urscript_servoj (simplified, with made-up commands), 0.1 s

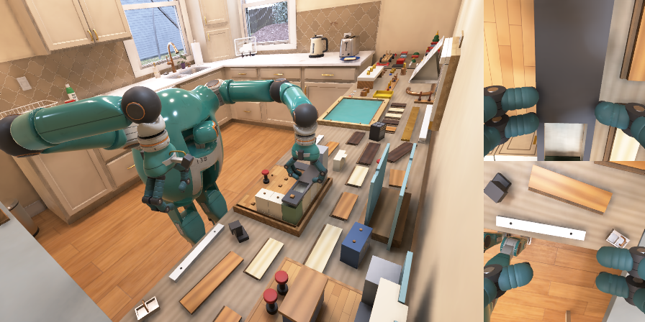R joints 127 94 -100 105 -65 95 -70, 399 -362 277, 0 1 -100, 26 -97 -1, 48, tips 0 -33 131, 12 32 131, -12 32 131. L joints 99 31 -75 65 -87 90 54, 554 42 118, 0 0 -100, 100 0 0, 43, tips 0 33 131, 12 -27 129, -12 -27 129. Torso joints 478. Base. Camera 841 -621 639, -55 66 -51, 81 58 -13
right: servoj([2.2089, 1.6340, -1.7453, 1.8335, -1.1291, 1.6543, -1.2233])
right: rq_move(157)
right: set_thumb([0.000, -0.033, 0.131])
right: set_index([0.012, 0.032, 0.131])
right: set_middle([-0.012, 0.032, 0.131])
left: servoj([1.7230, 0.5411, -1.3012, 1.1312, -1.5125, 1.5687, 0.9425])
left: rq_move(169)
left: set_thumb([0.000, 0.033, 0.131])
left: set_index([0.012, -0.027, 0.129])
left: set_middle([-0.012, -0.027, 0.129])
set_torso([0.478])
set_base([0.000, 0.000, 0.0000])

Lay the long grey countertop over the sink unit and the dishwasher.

right: rq_move(156)
right: set_index([0.012, 0.033, 0.131])
left: servoj([1.7165, 0.5533, -1.3065, 1.1683, -1.5315, 1.5475, 0.9746])
left: rq_move(199)
left: set_thumb([0.000, 0.027, 0.129])
left: set_index([0.012, -0.023, 0.128])
left: set_middle([-0.012, -0.023, 0.127])
